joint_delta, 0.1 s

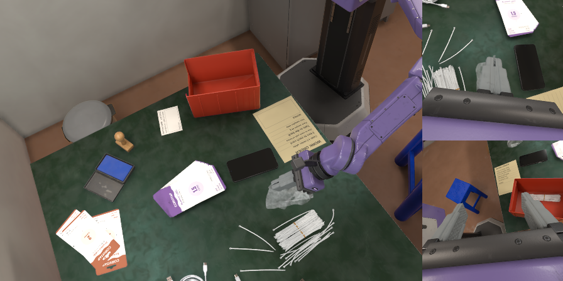R joints 127 53 78 115 127 62 -35, 416 -22 380, 2 77 -64, 95 -21 -22, 94. L joints 96 66 68 67 127 46 -69, 669 445 126, 62 -41 -67, -55 -83 0, 2. Torso joints 678. Camera 937 733 1068, -19 -47 -86, -80 59 -14

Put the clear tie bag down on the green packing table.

R500500500500500500499500 L424489511524547408498499
